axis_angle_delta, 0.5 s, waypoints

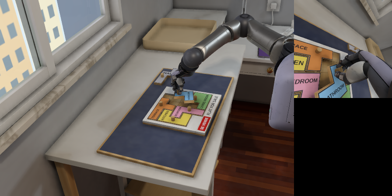R 477 -165 87, -5 1 -100, 75 -66 -4, 7, tips 12 29 104, 20 47 105, 5 49 105, -8 32 52. Base. Camera 152 914 786, 33 -77 -54, -93 -35 -7

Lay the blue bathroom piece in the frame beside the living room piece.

position: 1.8 -7.5 -1.8; rotation: -0.03 0.00 -1.00 18.5; gripper: 0.0; thumb: 0.2 1.2 -0.4; index: -0.2 -0.6 -0.3; middle: 0.1 -0.6 -0.3; ring: 0.0 0.0 0.0
base: 0.0 0.0 0.0
